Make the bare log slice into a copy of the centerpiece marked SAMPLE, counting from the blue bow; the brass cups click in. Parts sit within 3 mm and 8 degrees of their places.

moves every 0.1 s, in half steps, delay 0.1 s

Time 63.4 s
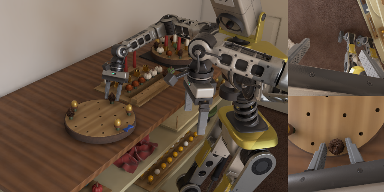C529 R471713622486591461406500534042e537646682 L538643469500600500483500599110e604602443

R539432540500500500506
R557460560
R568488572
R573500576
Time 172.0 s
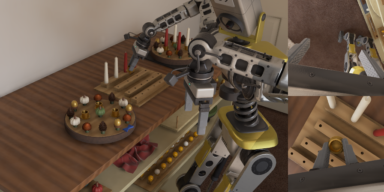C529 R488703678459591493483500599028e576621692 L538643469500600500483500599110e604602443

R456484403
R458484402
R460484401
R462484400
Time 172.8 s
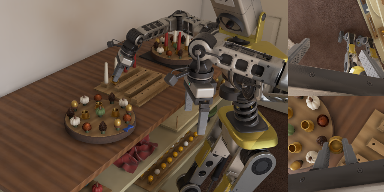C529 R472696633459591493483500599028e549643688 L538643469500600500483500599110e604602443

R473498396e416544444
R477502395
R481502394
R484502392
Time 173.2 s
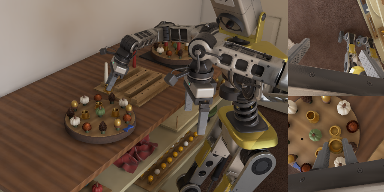C529 R467696610459591493483500599028e530653676 L538643469500600500483500599110e604602443

R484504392
R485508393
R488514401
R492530429
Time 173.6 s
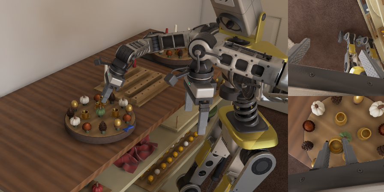C529 R464697586459591493483500599028e516660657 L538643469500600500483500599110e604602443

R495544464
R499532487
hold
hold
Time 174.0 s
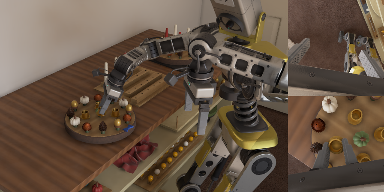C529 R463704579459591493483500599028e513664648 L538643470500600500483500599110e604602443

R500500500
R500504500
R500518500
R500532500
R498536501
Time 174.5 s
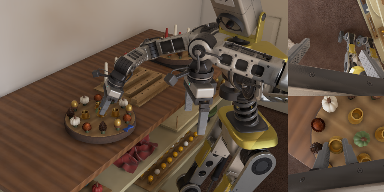C529 R463706578459591493483500599028e513665648 L538643469500600500483500599110e604602443

R500534500
R500526500
R500518500
R501514502
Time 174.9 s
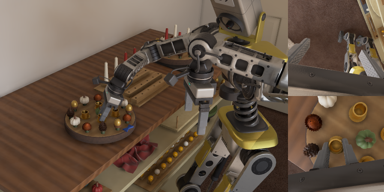C529 R463713578459591493483500599028e514668648 L538643469500600500483500599110e604602443

R501510502
hold
hold
hold
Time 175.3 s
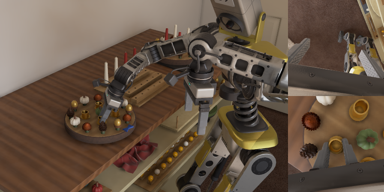C529 R463715579459591493483500598028e515668648 L538643469500600500483500599110e604602443

R500508500
R500518500
R500522500
R501524502500500500500
R501528502
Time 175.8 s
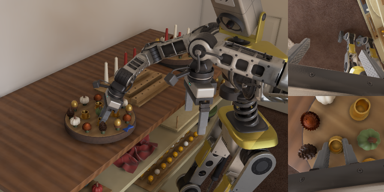C529 R463717578458590492483500598028e515669648 L538643469500600500483500599110e604602443

R501528502
R501518502
R501508502
R501500502
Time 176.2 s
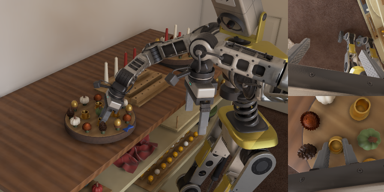C529 R463717578457590492483500599028e516670648 L539643469500600500483500599110e604602443

R501496502
R500494500
hold
hold
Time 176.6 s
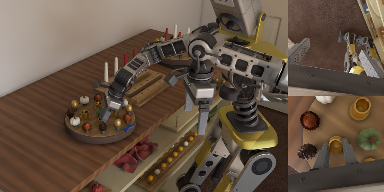C529 R463717578459591493483500599028e515669648 L538643469500600500483500599110e604602443

R500494500500500500511
hold
hold
hold
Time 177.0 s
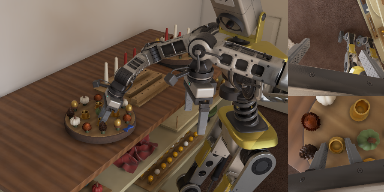C529 R463716578458591493483500599039e515669648 L538643469500600500483500599110e604602443

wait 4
R501502502
hold
hold
hold
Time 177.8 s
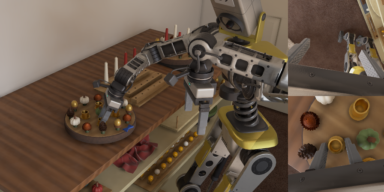C529 R463716579459591493483500599039e515669648 L538643469500600500483500599110e604602443

R500470500
R499438507e488468511
R498426533
R499432563500500500497
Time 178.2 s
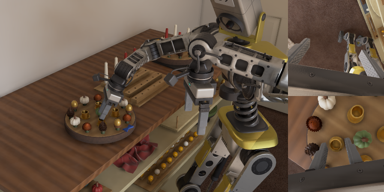C529 R463706582458591493483500599039e514664652 L538643469500600500483500599110e604602443

R498452586
R497472600
R497482608
R497484608
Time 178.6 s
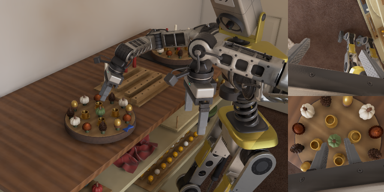C529 R462698600458591492483500599036e520659663 L538643469500600500483500599110e604602443

R498484607
R497482608
R497482608
R497482608
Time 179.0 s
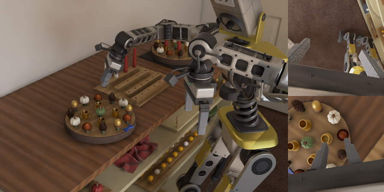C529 R461694627458591492483500598036e536650680 L538643469500600500483500599110e604602443

R497482608
R497482608
R497484608
R498486607500502500500
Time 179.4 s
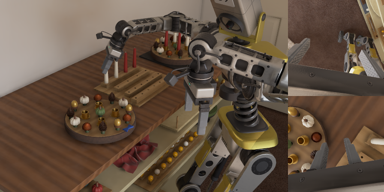C529 R460690648458591492483500598036e544644686 L538643469500600500483500599110e604602443

R498488607
R497492605
R498498589
R499502567
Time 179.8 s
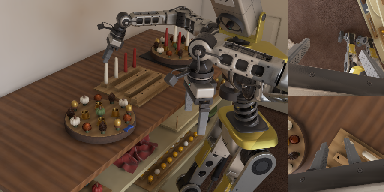C529 R459688671458591492484501599036e552639690 L538643469500600500483500599110e604602443

R498500538
hold
hold
hold
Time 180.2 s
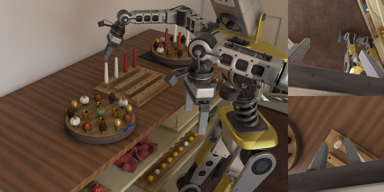C529 R459688677458591492483501599036e553638690 L538643469500600500483500599110e604602443

hold
hold
R501522497
R502544496502500499500
R502556499
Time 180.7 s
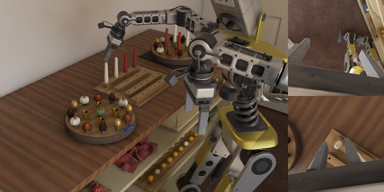C529 R459691677458591493484500599036e553638690 L538643469500600500483500599110e604602443

R500558500
R500554500
R500544500
R500528500
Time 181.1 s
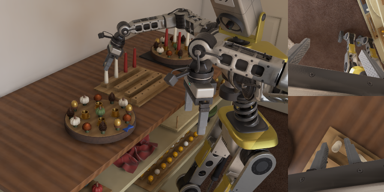C529 R459703677459591493484500599036e552641690 L538643469500600500483500599110e604602443

R502514499
hold
hold
hold
R498500501500500500464
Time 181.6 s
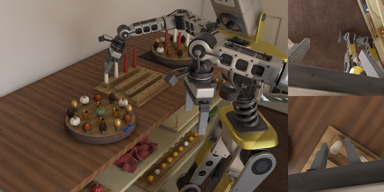C529 R459706677459591493484500599036e552642689 L538643469500600500483500599110e604602443

hold
R500500500
hold
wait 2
R500472500
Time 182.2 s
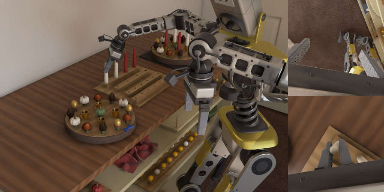C529 R459706677459591493484500599015e552642689 L538643469500600500483500599110e604602443

R501444493
R498434469
R497440442
R494454421
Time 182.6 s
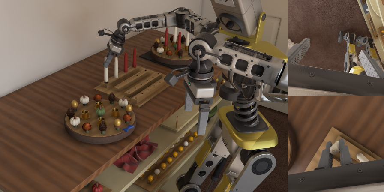C529 R459697674458591493484500599015e553640690 L538643469500600500483500599110e604602443

R494470409
R494476404e465510487
R495476402e458510483
R495476402e456518479
